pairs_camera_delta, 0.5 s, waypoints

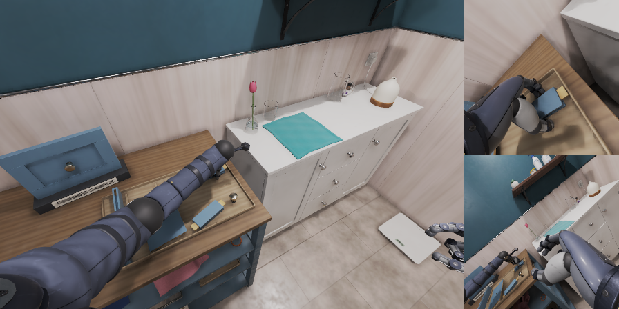R 410 178 405, -90 -13 43, 38 -72 58, 36, tips 15 21 125, 24 72 125, 6 73 126, -10 40 66, -22 39 59. L -79 69 872, -8 76 65, 47 60 -65, 62, tips 15 -9 124, 24 -85 126, 6 -85 125, -10 -40 66, -22 -39 60. Base. Head 16 43. Camera 667, 0 -73 -68

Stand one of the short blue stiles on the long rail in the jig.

R: position x=+0 y=+0 z=+0 grip=+1 thumb thumb_x=+0 thumb_y=+0 thumb_z=+0 index index_x=+0 index_y=+0 index_z=+0 ring ring_x=+0 ring_y=+0 ring_z=+0 little little_x=+0 little_y=+0 little_z=+0 | L: position x=+0 y=+0 z=+0 rotation rx=+0.1 ry=+0.0 rz=+0.0 grip=-14 thumb thumb_x=+0 thumb_y=-8 thumb_z=+0 index index_x=+0 index_y=+8 index_z=+0 middle middle_x=+0 middle_y=+8 middle_z=+0 ring ring_x=+0 ring_y=+0 ring_z=+0 little little_x=+0 little_y=+0 little_z=+0 | base forward=+0 left=+0 turn_left=+0.0
